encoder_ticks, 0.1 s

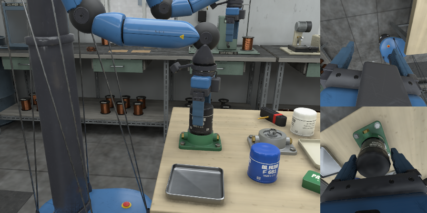R joints -18 15 72 0 -87 14, 500 -76 89, 0 0 -100, -8 100 0, 82. L joints 32 18 97 0 -115 -32, 463 457 254, 0 0 -100, 0 -100 0, 94. Torso joints 845. Base. Camera 717 -828 398, -40 85 -34, 91 42 0
1838,2214,2870,2046,1061,2207,82,2414,2257,3148,2048,739,1682,94,845,0,0,2048

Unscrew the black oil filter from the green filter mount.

1838,2213,2870,2046,1060,2516,82,2414,2257,3148,2048,739,1682,94,845,0,0,2048
